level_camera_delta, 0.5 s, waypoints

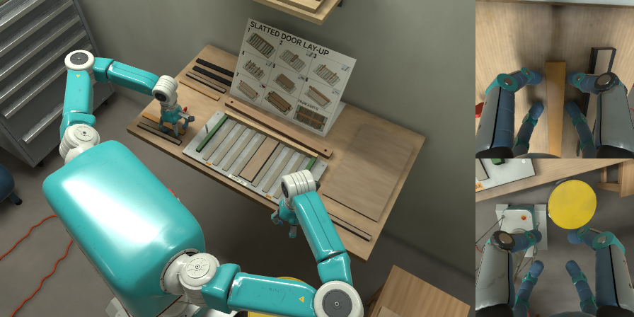R 123 1067 476, 0 100 -1, -2 -1 -100, 46, tips 0 -29 123, 29 0 123, 0 29 123, -29 0 123. L -268 1192 924, 1 100 1, 25 1 -97, 45, tips 0 29 123, 29 0 123, 0 -29 123, -29 0 123. Base. Camera 2005, -2 84 55, 100 3 0

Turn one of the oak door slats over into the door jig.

R500500500500500500504t500498500i501500500m500501500r499500500 L500501500500500500476t500488498i484500496m500515497r515500496 B500500500
